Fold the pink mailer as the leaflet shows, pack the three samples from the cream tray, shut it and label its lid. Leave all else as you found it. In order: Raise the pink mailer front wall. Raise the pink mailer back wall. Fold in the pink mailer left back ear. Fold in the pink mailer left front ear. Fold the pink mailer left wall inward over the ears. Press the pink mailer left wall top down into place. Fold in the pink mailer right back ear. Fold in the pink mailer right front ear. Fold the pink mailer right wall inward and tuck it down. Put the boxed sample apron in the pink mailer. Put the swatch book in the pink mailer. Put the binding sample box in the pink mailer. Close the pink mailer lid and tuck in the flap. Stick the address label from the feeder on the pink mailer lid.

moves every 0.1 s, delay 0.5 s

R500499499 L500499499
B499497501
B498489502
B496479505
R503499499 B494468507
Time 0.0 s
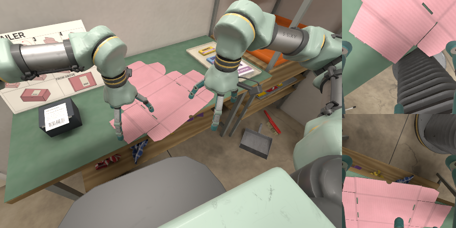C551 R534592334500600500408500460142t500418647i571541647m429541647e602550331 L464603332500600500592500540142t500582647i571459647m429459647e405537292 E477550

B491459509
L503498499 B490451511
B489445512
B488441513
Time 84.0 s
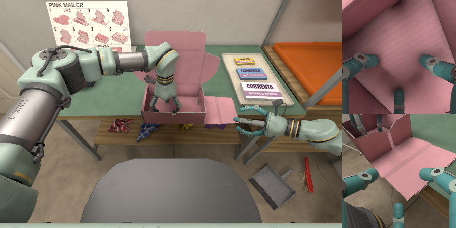C552 R568625341421537549560565546069t500457646i537521647m463521647e641577252 L495628359500600499504501600070t500543647i537479647m462478646e433558327 E500552

Lm498500501
R499497501499501500500t500498501i501501500m499501500 Lm498500501
R500488503494503502500 Lm499500501
R501476507488506505500t500497500i503502500m497502500 Lm500500501
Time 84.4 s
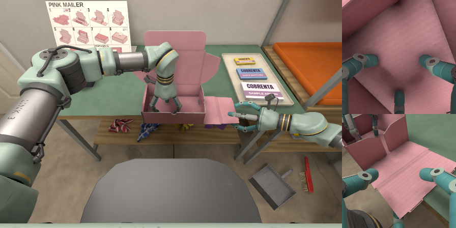C552 R565625347421537549560565546069t500457646i537521647m463521647e639580257 L495628359500600499504501600072t500542647i537479647m459477647e434558326 E500552

R501467510483509508500 Li500501501
R499464512479510509500t500498500m498502500 Lm501501501
R497467512477511509500 Lm502501501
R496472512475512510500t500499500
R495479511475514510500m501499499 Lm503502501
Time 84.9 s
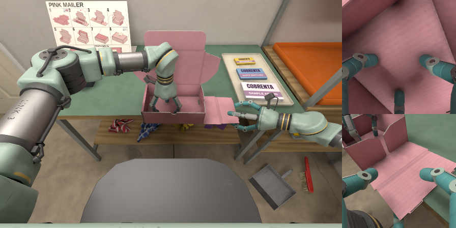C552 R565624347422538550560566544071t500456647i538522647m462521647e639580258 L495628359500600499504501600073t500543647i538479647m459477647e433558327 E500552

R495484510474514510500m502498499 Li499501501m504502501
R494487508474515510500e498487514
R494489507474515509500m503498499 Lm505502501
R493491506474515509500m503497500 Lm505502500
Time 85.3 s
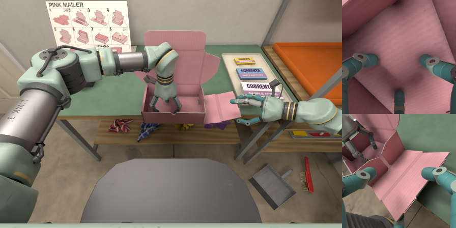C552 R565614351423541549557579522078t500454647i540523647m458524647e640572261 L495628359500600499504501600073t500543647i538479647m459477647e433558327 E500552

R492492505474516509500 Li498501500m506502500
R491493504475516509500 Lm506503500
R490494503475517509500m502497500 Li497501501
R488495501472520511500m501497500 Li496501501m507503500
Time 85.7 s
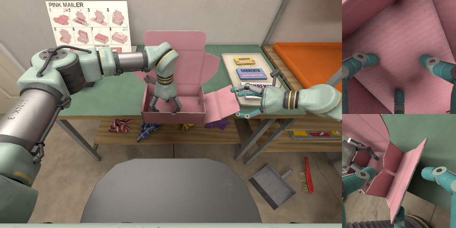C552 R564608354426547548549587490079t500453647i540523647m458525646e640568265 L495628359500600499504501600072t500543647i539479647m460478647e433558327 E500552

R486497499469524514500
R486501496468526518500 Lm508503500
R487506494469527522500t500499500i501501500m498498500 Li495501501
R486508492470528525500 Lm509504500
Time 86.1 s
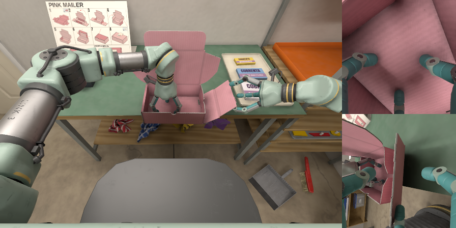C552 R562606356429554546535583457077t500453647i540523647m460525646e639565269 L495628359501600499504501600073t500543647i539479646m460478647e433558326 E500552

R485510490471528526500
R483510488471528526500m497500501 Li495501501
R481510487472528525500i501500500m497501501 Lm506503499
R479509486472527525500m497501501 Li494501500
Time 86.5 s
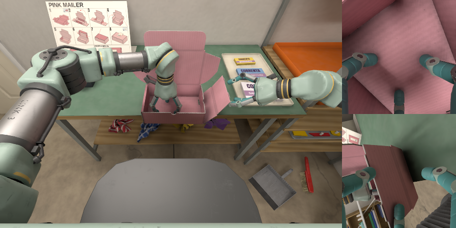C552 R558605356432558544510567426076t500453647i540523647m461523646e638563272 L495628359500600499504501600073t500543647i539479646m460478647e433558326 E500552

R477508486473526525500m497501500e497521497 Lt500500499
R476507486473526525500m497501500e495532495 Lm503501500
R476507486472527525500t500499500i501501500m497502500e493539494 Lm501500501
R476506487471528526500 Li495501501m500499501
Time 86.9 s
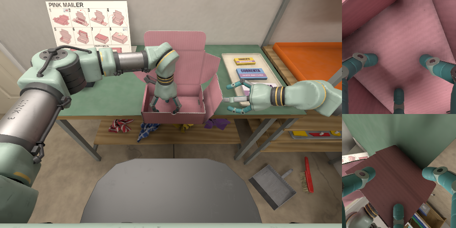C552 R554608353430554547469536412077t500452646i541524646m460522646e638565271 L495628359500600499504501600070t500543647i538479647m464479647e433558326 E500552

R477505489471529526500 Lt500500501m499499501
R478503491473528525500m499502500 Lm498498501
R480501494475526522500m500502500 Lm497498501
R485499499481517514500e484529506 Li495501501m497498501
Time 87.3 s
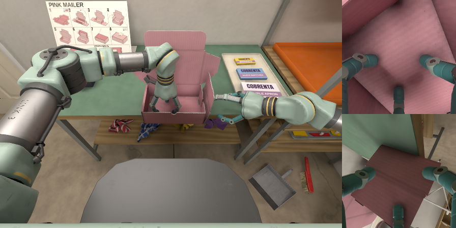C552 R547611349430550552439496421079t500452646i541524646m458522647e638570270 L495628359499600500504500600067t500543646i537479646m467481646e434558327 E500552

R489497505488506504500m500503500e487513514 Lm496497501
R491496509492495494500 Lm495497501
R490496510494489487500t500501500i499499500m501502500 Lm494496502
R489496508494487482500m501501500 Li495502501
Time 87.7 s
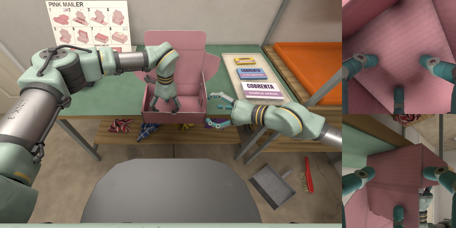C552 R540613345433548557425455451081t500452646i542524646m457523647e634583268 L495628359500600500504500600067t500543646i537478646m467481646e434557327 E500552

R488497504494487479500t500502500m502500500 Lt500501500m493496502
R489497502493489477500t500503500i496498500m505499500 Lm492496502
R489498500493490476500t500510499i488493498m513494499 Lm492495502
R489499500492491476500t500517497i478488495m522490496 Lt500501500m491495502
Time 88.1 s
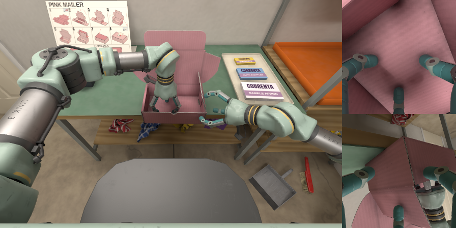C552 R536613345436552557425441470081t500452646i542524646m457524647e630590271 L495628359499600500504500600067t500542647i537478646m467480646e434558327 E500552

R489500499491491476500t500524494i471483490m531485490 Li496503501m491495502
R491500500492494476500t500497501i501501501m500503501 Li497503501m490494502
R493500500494497475500t500492502i504503502m493506503
R494501500493498475500t500488504i508507503m485511506 Li498502501m491493502
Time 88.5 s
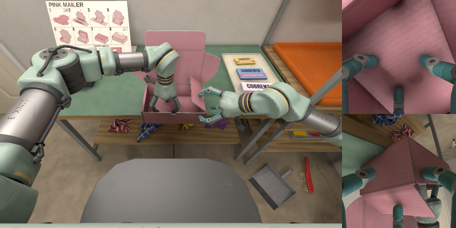C552 R533613347442568545419454463077t500453647i541523646m458522646e626584284 L495628359499600500504500600067t500542647i536478646m466480646e434558326 E500552

R494503499489498477500t500499501i502503501 Li498502501m491493502
R495504500486499479500i499500500m495504502
R496505501483500481500t500502500m498501501 Li499502501
R497507501482499484500t500503499i496497499m505497499 Lm494495501
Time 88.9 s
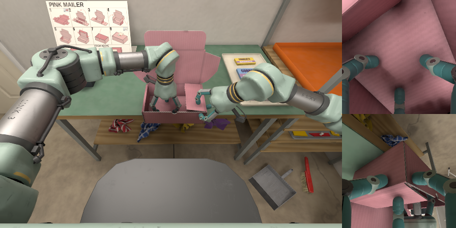C552 R530613346458584533413473459039t500472643i527514644m479511642e618576298 L495628359500600500504500600067t500543647i535479647m464481646e434558327 E500552

R497509501481496486500t500510497i488492496m516491495
R497511500483494490500t500517495i480488492m525486491 Li499502501m496496501
R498514499485493493500t500522492i473485488m532482486 Li500502501m498497501
R499516498490494497500t500522491i476486488m526484487 Lm499497501
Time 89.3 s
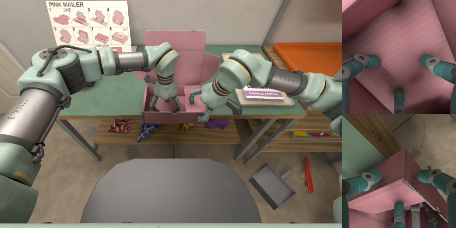C552 R529614346481595523409492459062t500462647i533520647m464521647e607567310 L495628359500600499504501600070t500543647i536478647m461478647e434558326 E500552

R499520498494495499500t500522491i479486489m513491494 Lm500497501
R499522498499497501500t500519493i482487491m509494496 Lm500498501
R500524497503499502500i484487492m505496498 Lm498497501
R500522497506500503500 Lt500496499i494502499m504502499
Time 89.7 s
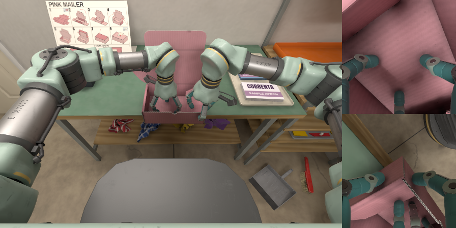C552 R529617346497600503410499457044t500469645i524514644m473516645e596561318 L495628359500600499504501600072t500543647i536479647m459477647e434558326 E500552

R501520496508501504500 Lt500493499i490504498m509505498
R502518496510501505500 Lt500491498i487506497m513508497
R504515495511502506500 Lt500492499i489505498
R504513495511501506500i490492496m506491496 Lt500495500i495502500m507504500
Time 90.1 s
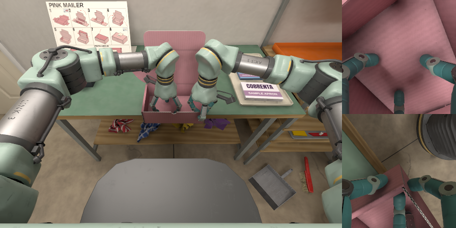C552 R529621345500600494412497452021t500474643i515512640m493505637e593562320 L495628359500600500504500600073t500543647i538480647m459477647e434558327 E500552

R505512495509500505500 Lt500499501i501499501m502501501
R505509496508498504500 Lt500501501i504498502m499499502
R505508496506498504500 Lt500502501i505497502m497499502
R505507496506497504500 Lt500503501i506497502m497498502
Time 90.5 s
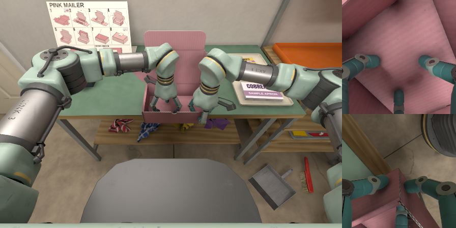C552 R530624344497600502412498453019t500475643i512509638m492510638e597566317 L495628360500600501504499600064t500540646i533481645m464479645e434558327 E500552

R505507496506497504500t500512495i495493497m510488493 Lm496498502
Rm511488492 Lt500504501i507496502
R504506497m512488491
Rm513488491 Lm495497501
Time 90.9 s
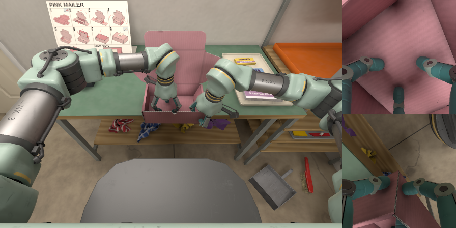C552 R531625342491599514412498452018t500477642i508508637m489513640e603569313 L495628360501600501504499600055t500538645i528483644m469482645e434558327 E500552

R503505498500500500500
Rt500510496m514488491 Li506497502
hold
R503505498499501499500
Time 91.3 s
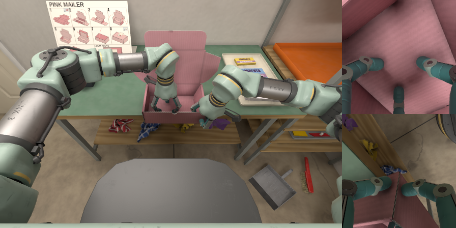C552 R532625342485597521414498449017t500479642i506508637m487513641e607571309 L495628359501600501504499600055t500538646i529483645m469482645e434558326 E500552

R503502498496501496500e494493506 Li507497502
R502499499493501493500 Lt500504501
R502497500491501491500
R502495500490501490500t500517494i489490494m521485488
R502492501490501490500t500518493
R502491501490501490500i488490492m521485487
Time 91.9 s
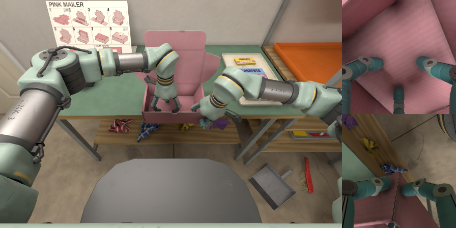C552 R532625341485596522414498449017t500480642i506508637m486513641e608571309 L495628359501600501504499600057t500538646i530482645m468481645e434558326 E500552

R501490501491500490500i487490490m522484485 Lm496498502
R500489501492500491500t500518490i486490489
Rm521485485
R500492500
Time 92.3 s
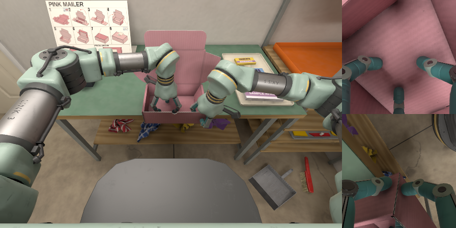C552 R532624341493599513414501450017t500480643i507508638m487513641e603566313 L495628359500600501504499600058t500538646i531482645m468481645e434558326 E500552

R501494500499500498500
hold
hold
R499497499i485491488
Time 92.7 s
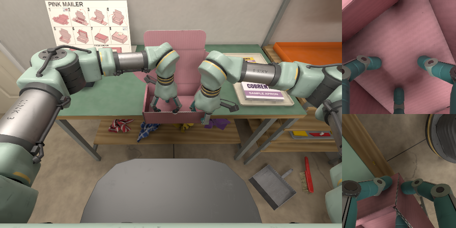C552 R532623341504600503414505450016t500480645i507508640m487513642e596561317 L495628359501600501504499600061t500539646i532481645m466481645e433558326 E500552

R497498499t500514493i488493492m517489490
R497499499t500505498i496498497m506496497
Rt500499500i501500500m499500500
R498497500t500498500i502501500m498501500
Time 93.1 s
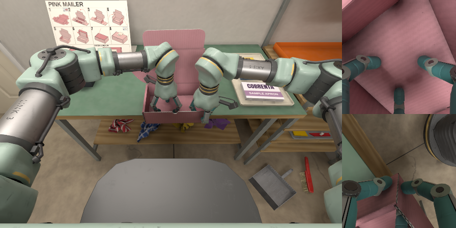C552 R532622341507600500414506450016t500480645i507508640m487513642e595560318 L495628359501600501504499600062t500540646i533480645m466481645e433558326 E500552

Rt500497499i503502500m497503500
Rt500497499i503502500m497502500
Rt500492500i513506503m489503502
Rt500490501i515506504m486504503
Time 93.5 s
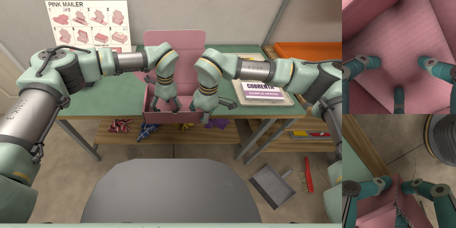C552 R532623341507600500414506450017t500479645i507508641m487513643e594560318 L495628359501600500504500600062t500540646i533481645m467481645e433558326 E500552

Rt500493502i514506505m484504504
Rt500498501i509504503m487501503
R500500500500499500500t500500501i506503502m489500502
R501500501501493501500i504501501m493498501
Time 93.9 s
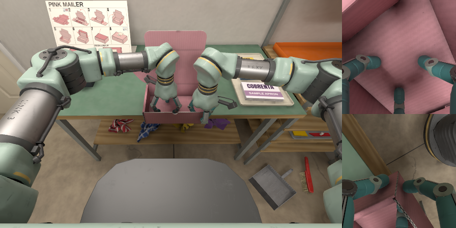C552 R532622341507600500414506450026t500474645i511510641m483516643e594560319 L495628359501600500504500600062t500540646i533481645m466481645e434558326 E500552

R502500503501485502500t500498500i504501500m495499500
R502500504501480502500i503501500m499499500
R502500504501477502500t500498500i503501500m500499499
R503500504502476502500m501499499
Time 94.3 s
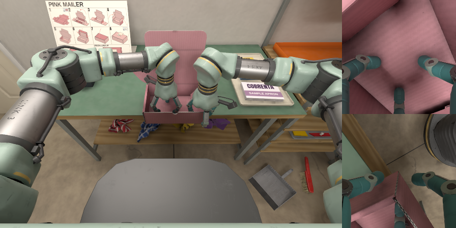C552 R532622341507600500414506450052t500467646i526516646m466520647e594560319 L495628359500600500504500600062t500540646i533481645m466481645e434558326 E500552

R503500504502476502500t500498500i502501500m502500499
R503501505504478502500m503500499
R502503506507480503500t500502500i499500500m502502500
R501506508512486503500t500506499i494497499m507499499
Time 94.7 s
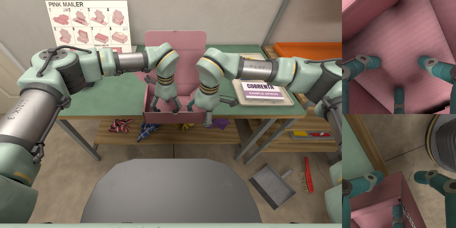C552 R532622343505600502423505436059t500465647i530517646m461520647e595559318 L495628359500600500504500600062t500540646i533481645m466481645e434558326 E500552

R500509509518492503500t500507498i492495498m509497499
R498510509521497503500t500506498i492496498
R498508508522499503500t500496501i503502501m504497501
R497505506516499502500t500494502i506504502m503498501
